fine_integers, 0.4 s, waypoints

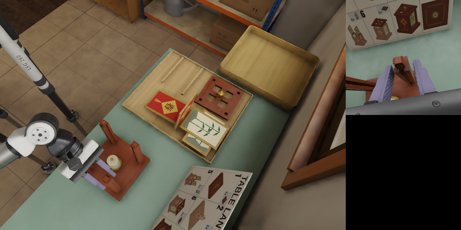R 752 178 186, 68 21 -71, 29 -96 0, 33. Base. Camera 960 225 875, -33 31 -89, 62 78 4
75197,17848,18570,-27691,-4149,-11460,3349,0,0,0

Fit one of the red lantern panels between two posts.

71687,17042,22349,-27628,-4260,-11440,3349,-7,5,0
